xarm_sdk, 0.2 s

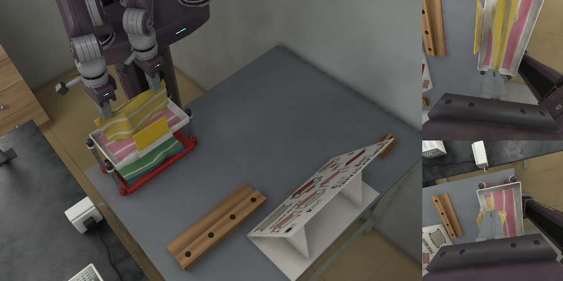R 337 -285 338, 2 -11 -99, -99 -13 -1, 2. L 318 -117 337, 1 -1 -100, -99 -14 0, 3. Base. Camera 1125 -355 1122, -54 27 -80, 53 84 -8
right.set_servo_cartesian([337.4, -285.4, 337.8, -179.5, -6.1, -82.8])
right.set_gripper_position(20)
left.set_servo_cartesian([318.1, -116.9, 337.0, -179.7, -0.5, -82.0])
left.set_gripper_position(23)
base.move(0.0, 0.0, 0.0)

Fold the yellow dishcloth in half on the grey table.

right.set_servo_cartesian([330.7, -285.1, 339.3, -179.7, -9.6, -82.6])
right.set_gripper_position(21)
left.set_servo_cartesian([310.0, -116.4, 338.5, -180.0, 0.0, -82.1])
left.set_gripper_position(49)
